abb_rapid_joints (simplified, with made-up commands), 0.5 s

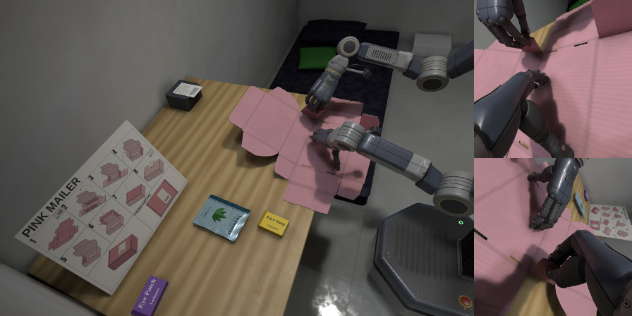R joints 14 44 -22 63 50 -79 -86, 619 -122 849, 36 -1 -93, 7 100 1, 0, tips 12 37 124, 20 50 125, 4 51 124, -12 51 122, -27 49 109. L joints -13 27 3 76 26 -75 -47, 535 27 787, 2 -1 -100, -56 83 -2, 96, tips 15 26 115, 21 -119 116, 7 -119 117, -13 -120 114, -29 -116 93. Torso joints 564. Base. Camera 474 750 1613, 34 -56 -76, -91 -38 -14
T_ROB_R: MoveAbsJ [14.3,43.6,-21.6,63.0,49.6,-78.9,-86.4], v10, fine, tool0;
T_ROB_R: g_MoveTo 0.0;
T_ROB_R: Set_thumb [12.1,37.4,123.9];
T_ROB_R: Set_index [20.4,50.2,124.9];
T_ROB_R: Set_middle [3.6,51.1,124.1];
T_ROB_R: Set_ring [-12.2,51.4,121.6];
T_ROB_R: Set_little [-27.1,48.7,108.8];
T_ROB_L: MoveAbsJ [-13.0,26.8,2.8,75.6,25.6,-74.8,-46.6], v10, fine, tool0;
T_ROB_L: g_MoveTo 96.0;
T_ROB_L: Set_thumb [14.6,25.7,115.5];
T_ROB_L: Set_index [21.4,-118.7,116.3];
T_ROB_L: Set_middle [6.8,-118.6,117.4];
T_ROB_L: Set_ring [-12.6,-119.9,113.6];
T_ROB_L: Set_little [-28.5,-116.3,93.1];
Set_torso [564.4];
Set_base [0.0,0.0,0.0];

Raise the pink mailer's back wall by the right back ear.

T_ROB_R: MoveAbsJ [16.6,35.7,-23.0,70.6,48.0,-80.7,-84.7], v150, fine, tool0;
T_ROB_R: g_MoveTo 0.1;
T_ROB_R: Set_thumb [18.6,56.3,116.9];
T_ROB_R: Set_index [19.6,40.6,120.5];
T_ROB_R: Set_middle [4.1,47.3,122.4];
T_ROB_R: Set_ring [-12.2,49.1,121.0];
T_ROB_L: MoveAbsJ [-13.1,27.8,2.3,72.1,23.7,-75.1,-45.9], v30, fine, tool0;
T_ROB_L: Set_thumb [13.6,24.7,115.5];
T_ROB_L: Set_index [21.5,-118.7,116.2];
T_ROB_L: Set_middle [2.7,-114.6,121.5];
T_ROB_L: Set_ring [-12.6,-120.0,113.5];
T_ROB_L: Set_little [-28.0,-116.2,92.5];
Set_base [-0.1,0.0,0.0];
